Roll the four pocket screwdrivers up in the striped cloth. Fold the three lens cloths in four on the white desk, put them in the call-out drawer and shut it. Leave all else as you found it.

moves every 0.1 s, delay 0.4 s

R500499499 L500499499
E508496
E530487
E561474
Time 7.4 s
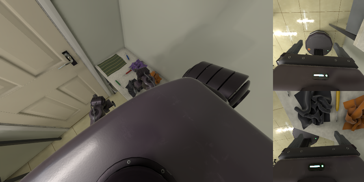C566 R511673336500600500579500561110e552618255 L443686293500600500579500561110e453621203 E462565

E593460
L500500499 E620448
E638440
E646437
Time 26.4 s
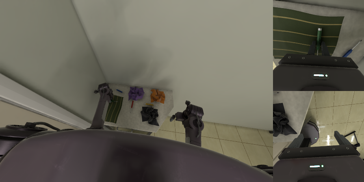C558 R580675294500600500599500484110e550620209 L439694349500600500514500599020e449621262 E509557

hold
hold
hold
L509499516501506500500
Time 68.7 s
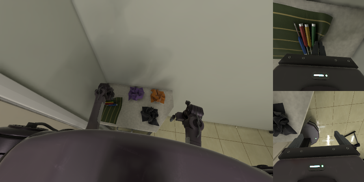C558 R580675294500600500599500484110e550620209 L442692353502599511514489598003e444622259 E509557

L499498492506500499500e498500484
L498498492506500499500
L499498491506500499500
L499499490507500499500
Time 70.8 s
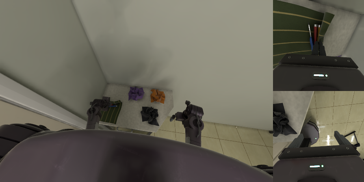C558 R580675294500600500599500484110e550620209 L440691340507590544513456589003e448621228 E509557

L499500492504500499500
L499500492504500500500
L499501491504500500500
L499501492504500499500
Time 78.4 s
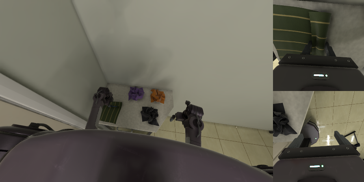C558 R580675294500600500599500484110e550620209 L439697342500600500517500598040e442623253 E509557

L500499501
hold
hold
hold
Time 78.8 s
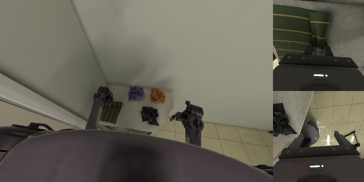C558 R580675294500600500599500484110e550620209 L440697342500600500517500598032e442623254 E509557

hold
hold
hold
hold
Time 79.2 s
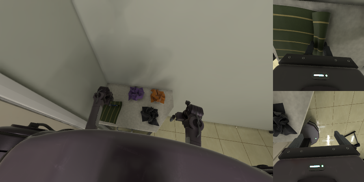C558 R580675294500600500599500484110e550620209 L440697343500600500517500598032e442623254 E509557

L500500499500500500503
L500500498500500500507
L500499498
L500499497500500500507
L500499497
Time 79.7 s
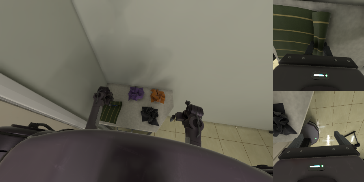C558 R580675294500600500599500484110e550620209 L440697342500600500517500598032e442623254 E509557

L500499497500500500504
hold
L500499498
hold
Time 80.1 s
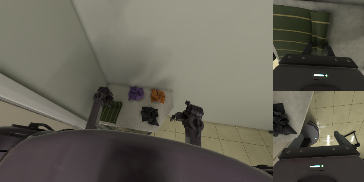C558 R580675294500600500599500484110e550620209 L439697342500600500517501598043e442623254 E509557

hold
hold
hold
hold
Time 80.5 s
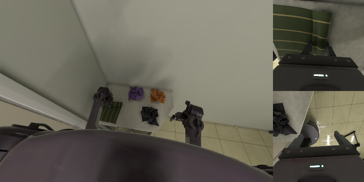C558 R580675294500600500599500484110e550620209 L439697341500600499517501598047e442623253 E509557

hold
L500500498501500500507
L500500497501500500516
L500499496
L499497496
L499490497
L500483498
L500479499
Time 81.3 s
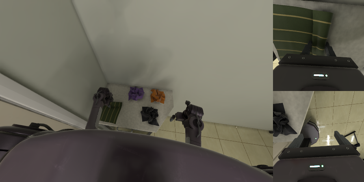C558 R580675294500600500599500484110e550620209 L439697341500600500517500598049e442623252 E509557

L500480499
L500487499
hold
hold
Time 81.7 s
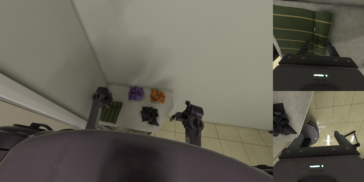C558 R580675294500600500599500484110e550620209 L439693340500600500517500598063e443623251 E509557

hold
L498499485500500500495
L496499470
L495499464500500500493
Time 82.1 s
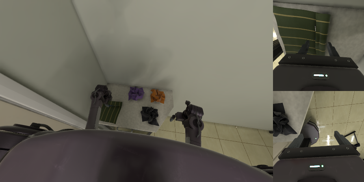C558 R580675294500600500599500484110e550620209 L439688340500600500517500598063e444623250 E509557

L494500464
L495505463500500500494
L494509462
L494511461499500500497
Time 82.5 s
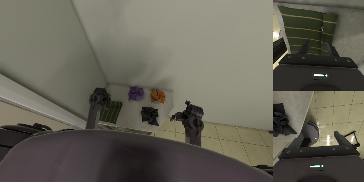C558 R580675294500600500599500484110e550620209 L438687331500600500517500598061e445623243 E509557

L495510463
L496506477500500500500
L499502492e498499496
Le496501501
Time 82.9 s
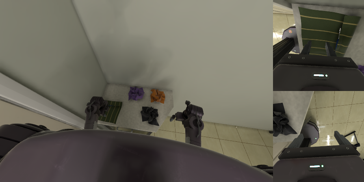C558 R580675295500600500599500484110e550620209 L435690316500600500517500598046e446621229 E509557

hold
hold
L498508500
L497515501
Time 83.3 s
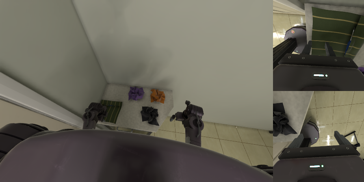C558 R580675295500600500599500484110e550620210 L434692308500600500518500598046e447619221 E509557

L497512501
L499505501
L500502500
L501502499
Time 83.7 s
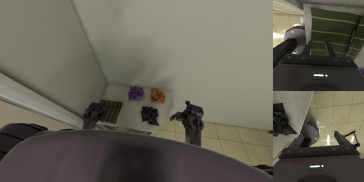C558 R580675295500600500599500484110e550620210 L434695308500600500517500598046e446619222 E509557

hold
hold
L500501499500500500494
hold
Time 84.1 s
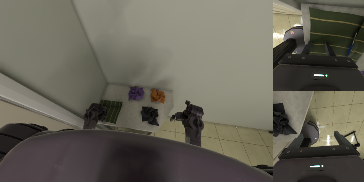C558 R580675295500600500599500484110e550620209 L433698309500600500517500598047e445619223 E509557

hold
hold
hold
hold
L500501499500500500495
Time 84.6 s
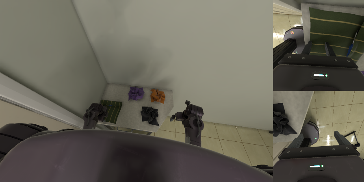C558 R580675295500600500599500484110e550620210 L433698309500600500517500598042e444619223 E509557

L500501500
L500501501500500499494
L500501501
L501501501501500500495
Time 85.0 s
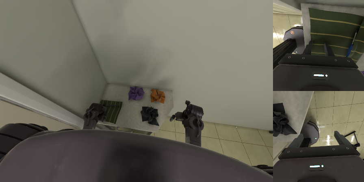C558 R580675295500600500599500484110e550620210 L433698309500600500517500598036e444619223 E509557

L501501502
L500501502500500500494
L500501502
L500501502500500500496
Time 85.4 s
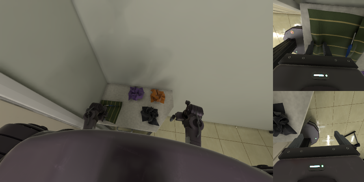C558 R580675295500600500599500484110e550620210 L433698310500600500517500598026e445620224 E509557

L501501502
L501501502500500500494
L500501502
L500501501501500500497
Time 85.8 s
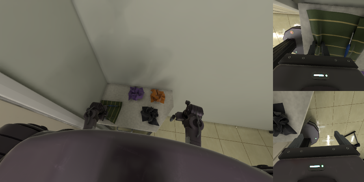C558 R580675295500600500599500484110e550620210 L433698311500600500517500598016e445620225 E509557

L500501501
L500501501500500500500
L500501502
L500501502
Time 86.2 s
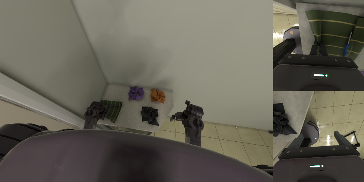C558 R580675295500600500599500484110e550620210 L434698312500600500517500598006e444620226 E509557

hold
hold
hold
hold
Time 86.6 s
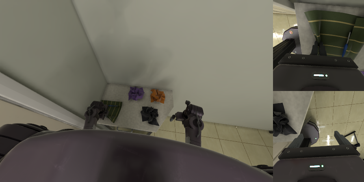C558 R580675295500600500599500484110e550620210 L434698313500600500518500598006e444621227 E509557

hold
L500497501499500500500
L501492502498500500500
L501489502498500500495
L501489502498500500500
L502489506497500501500
L503487510496500501500
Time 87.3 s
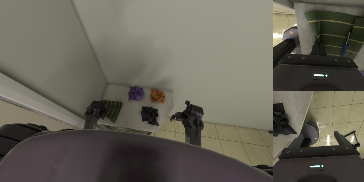C558 R580675295500600500599500484110e550620210 L434697313500600499518501598005e444621227 E509557

L503487512496500501500
L503488513495500501500
L503491515494500501500
L503494517494500500500
